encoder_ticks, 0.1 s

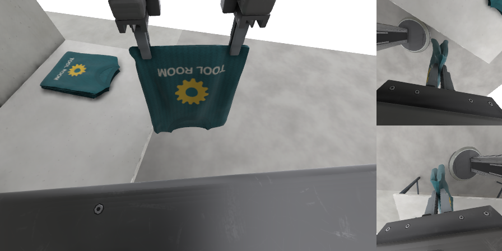R joints 138 20 -108 114 -71 41 -85, 432 -135 1214, 0 0 -100, -100 2 0, 8. L joints 136 10 -104 107 -71 41 97, 434 65 1213, 0 0 -100, 100 -1 0, 8. Torso joints 766. Base. Camera 115 -6 1442, 47 -3 -88, -7 -100 0
3620,2274,822,3341,1241,2516,1075,8,3593,2167,862,3262,1239,2520,3151,8,766,0,0,2048

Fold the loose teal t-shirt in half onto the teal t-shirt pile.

3619,2271,822,3338,1241,2516,1076,8,3593,2170,863,3264,1240,2519,3151,7,766,0,0,2010
